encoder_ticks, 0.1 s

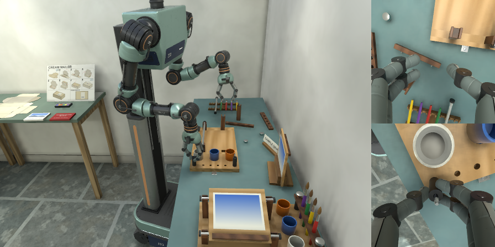R joints -27 -4 120 -4 -91 1, 271 -225 67, 2 0 -100, 100 -5 2, 7, tips 0 -12 145, 12 12 146, -12 13 146. L joints -17 1 135 9 -107 24, 339 206 193, 18 -14 -97, -93 -35 -13, 37, tips 0 28 145, 12 -26 147, -12 -26 147. Torso joints 865. Base. Camera 617 -1106 767, -34 81 -48, 93 36 -6
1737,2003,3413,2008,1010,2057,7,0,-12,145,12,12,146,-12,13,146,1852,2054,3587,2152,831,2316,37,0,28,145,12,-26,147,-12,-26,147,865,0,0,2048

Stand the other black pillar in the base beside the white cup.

1738,2003,3412,2009,1008,2058,9,0,-14,145,12,13,146,-12,14,146,1852,2053,3587,2151,829,2315,36,0,27,146,12,-25,147,-12,-25,147,865,0,0,2048
